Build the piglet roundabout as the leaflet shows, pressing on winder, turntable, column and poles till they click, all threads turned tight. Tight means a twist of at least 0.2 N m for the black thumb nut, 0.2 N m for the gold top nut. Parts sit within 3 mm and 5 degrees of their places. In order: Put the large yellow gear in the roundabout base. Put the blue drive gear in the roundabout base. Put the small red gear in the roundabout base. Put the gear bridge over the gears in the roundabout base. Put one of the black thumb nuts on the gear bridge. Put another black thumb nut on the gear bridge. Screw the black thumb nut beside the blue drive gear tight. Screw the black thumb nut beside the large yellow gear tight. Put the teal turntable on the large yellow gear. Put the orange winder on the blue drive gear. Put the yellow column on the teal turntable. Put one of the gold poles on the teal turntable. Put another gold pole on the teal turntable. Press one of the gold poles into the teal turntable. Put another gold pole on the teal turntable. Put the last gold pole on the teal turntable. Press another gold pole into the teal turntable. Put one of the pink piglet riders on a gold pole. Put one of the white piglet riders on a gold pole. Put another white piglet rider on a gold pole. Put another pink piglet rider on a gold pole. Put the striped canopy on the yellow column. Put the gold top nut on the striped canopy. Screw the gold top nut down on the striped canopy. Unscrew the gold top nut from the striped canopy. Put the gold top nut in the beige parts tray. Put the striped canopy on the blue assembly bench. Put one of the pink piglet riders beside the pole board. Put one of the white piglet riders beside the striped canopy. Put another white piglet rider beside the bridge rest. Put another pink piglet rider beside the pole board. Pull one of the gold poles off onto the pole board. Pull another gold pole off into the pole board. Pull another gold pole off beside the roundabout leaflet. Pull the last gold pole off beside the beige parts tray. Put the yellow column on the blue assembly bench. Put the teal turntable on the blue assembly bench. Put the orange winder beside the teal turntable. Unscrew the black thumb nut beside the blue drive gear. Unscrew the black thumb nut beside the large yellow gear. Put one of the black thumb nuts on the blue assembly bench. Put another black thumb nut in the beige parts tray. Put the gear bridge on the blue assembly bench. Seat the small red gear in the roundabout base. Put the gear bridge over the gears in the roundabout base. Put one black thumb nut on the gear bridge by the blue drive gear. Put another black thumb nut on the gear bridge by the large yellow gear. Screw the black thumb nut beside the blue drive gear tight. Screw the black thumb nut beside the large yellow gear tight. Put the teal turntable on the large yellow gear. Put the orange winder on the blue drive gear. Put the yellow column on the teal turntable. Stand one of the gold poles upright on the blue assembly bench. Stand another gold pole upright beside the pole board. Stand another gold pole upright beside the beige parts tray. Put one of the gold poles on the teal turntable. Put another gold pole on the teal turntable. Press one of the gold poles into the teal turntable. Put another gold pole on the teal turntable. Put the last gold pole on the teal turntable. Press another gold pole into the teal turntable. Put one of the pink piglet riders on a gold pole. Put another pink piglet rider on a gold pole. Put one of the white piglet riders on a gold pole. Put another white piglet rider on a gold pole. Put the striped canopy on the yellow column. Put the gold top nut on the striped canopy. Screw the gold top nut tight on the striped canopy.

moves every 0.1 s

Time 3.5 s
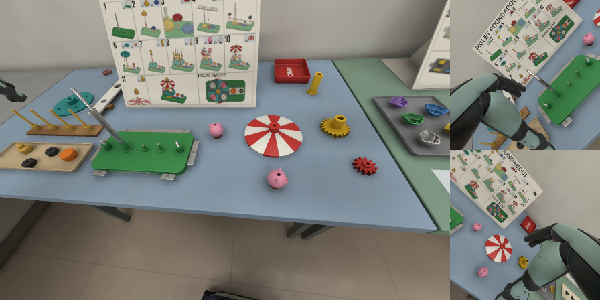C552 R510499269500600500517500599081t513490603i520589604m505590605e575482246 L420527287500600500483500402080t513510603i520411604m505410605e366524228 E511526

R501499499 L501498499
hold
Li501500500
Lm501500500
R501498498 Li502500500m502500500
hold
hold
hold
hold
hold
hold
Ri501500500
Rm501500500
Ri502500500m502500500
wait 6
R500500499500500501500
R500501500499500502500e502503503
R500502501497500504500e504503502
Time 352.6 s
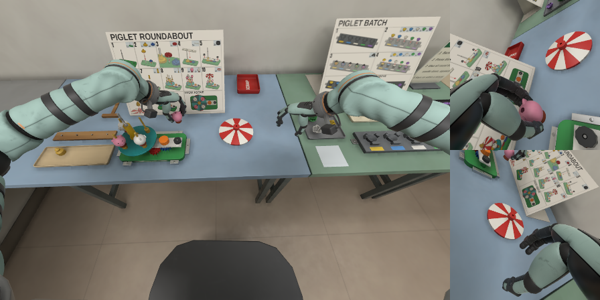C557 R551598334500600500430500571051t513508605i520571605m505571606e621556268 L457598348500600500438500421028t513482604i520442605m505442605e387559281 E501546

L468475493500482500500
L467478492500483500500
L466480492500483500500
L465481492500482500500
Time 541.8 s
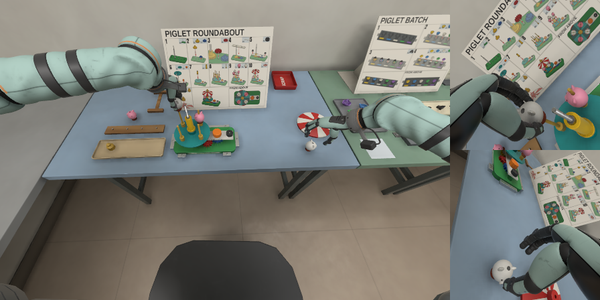C557 R579611333502600503422499563050t512508604i520570605m506571605e628559253 L461586350500600500497500400028t513484604i520443605m505443605e395537290 E501546

hold
hold
L496491501i500504500
L491487504t500491498i500504499
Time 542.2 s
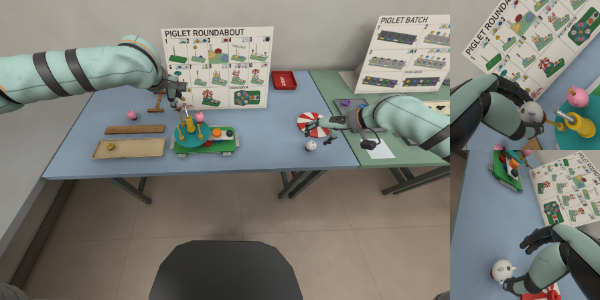C557 R579611333502600503422499563050t512508604i520570605m506571605e628559253 L461585351500600500498500400028t513484605i520443605m505443605e394537289 E501546

L481501509
L471517516
L465524519
L465526519
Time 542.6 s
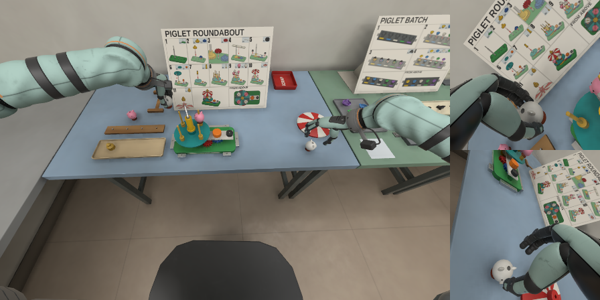C557 R579611333502600503422499563050t512508604i520570605m506571605e628559253 L450591358500600500497500400028t512484604i520443605m506443605e390540286 E501546

L466526519500500500500
L466525519
L466525519
L466525519
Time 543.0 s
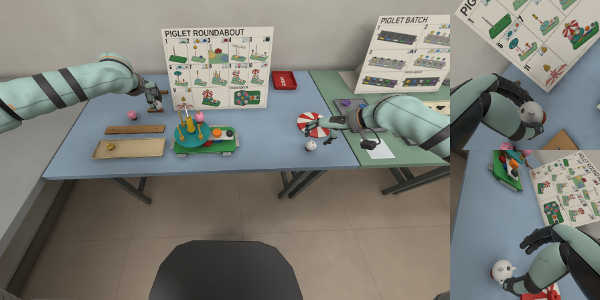C557 R579611333502600503422499563050t512508604i520570605m506571605e628559253 L435603367500600499497499400028t512484604i520443605m506443605e388547285 E501546

L466525519
L468525518
L476523513500500500500
L486519507
